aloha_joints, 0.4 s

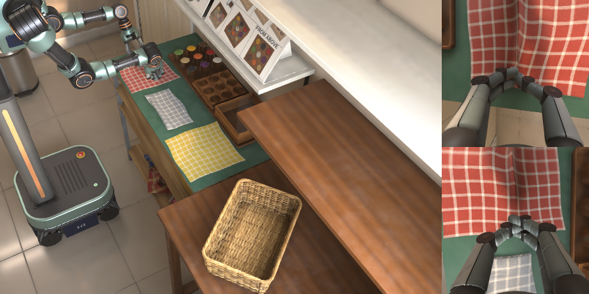R joints 18 -7 73 15 -81 -1, 550 -96 35, 15 38 -91, 99 0 16, 0, tips 0 7 138, 12 -3 142, -12 -3 142. L joints 19 -5 69 17 -78 -3, 555 108 20, 16 -38 -91, -99 1 -17, 0, tips 0 6 143, 12 -3 144, -12 -8 145. Torso joints 800. Base. Camera -60 -1681 1484, 35 55 -76, 86 -50 3
[0.334, -0.091, 1.196, 0.302, -1.364, -0.057, 0.00, 0.000, 0.006, 0.143, 0.012, -0.003, 0.144, -0.012, -0.008, 0.145, 0.313, -0.121, 1.267, 0.269, -1.413, -0.020, 0.00, 0.000, 0.007, 0.138, 0.012, -0.003, 0.142, -0.012, -0.003, 0.142, 0.800, 0.000, 0.000, 0.000]

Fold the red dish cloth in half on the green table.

[0.334, -0.091, 1.197, 0.302, -1.365, -0.057, 0.00, 0.000, -0.003, 0.139, 0.012, 0.001, 0.142, -0.012, 0.003, 0.141, 0.405, -0.112, 1.142, 0.282, -1.458, 0.009, 0.40, 0.000, -0.036, 0.145, 0.012, 0.038, 0.148, -0.012, 0.034, 0.148, 0.800, 0.000, 0.000, 0.000]
